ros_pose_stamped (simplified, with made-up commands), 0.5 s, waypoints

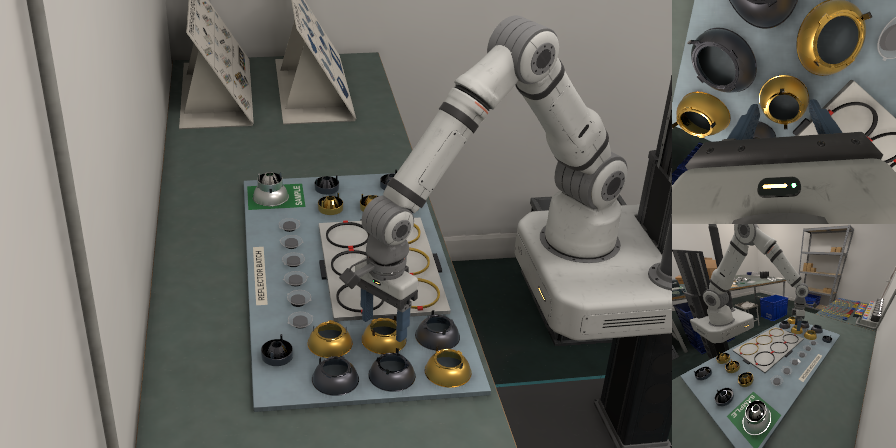R 516 250 51, 0 0 -100, 63 -78 0, 72. Base. Camera 772 1612 1166, -10 -83 -54, -99 12 0
pose: {position: {x: 0.5165, y: 0.2499, z: 0.0506}, orientation: {x: 0.943, y: 0.333, z: -0.002, w: 0.001}}
gripper: {position: 0.0720}
base: {forward: 0.0000, left: 0.0000, turn_left: 0.000}

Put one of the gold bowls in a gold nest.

pose: {position: {x: 0.5164, y: 0.2499, z: 0.0513}, orientation: {x: 0.943, y: 0.334, z: -0.001, w: 0.001}}
gripper: {position: 0.0530}
base: {forward: 0.0001, left: 0.0000, turn_left: 0.000}
